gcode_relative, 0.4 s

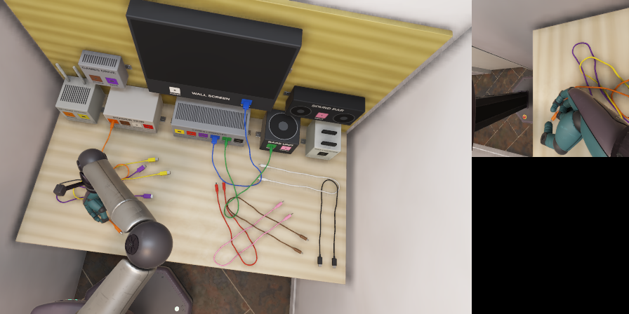R 387 68 97, -73 -46 -50, 11 65 -75, 11, tips 17 29 106, 18 65 108, 7 43 74, -10 40 66, -22 39 59. Base. Camera 310 -265 1158, 33 -6 -94, 12 -99 11

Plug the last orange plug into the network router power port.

G91 G1 X7.7 Y-8.1 Z2.3 A20.7 B-0.8 C14.4 S11.1
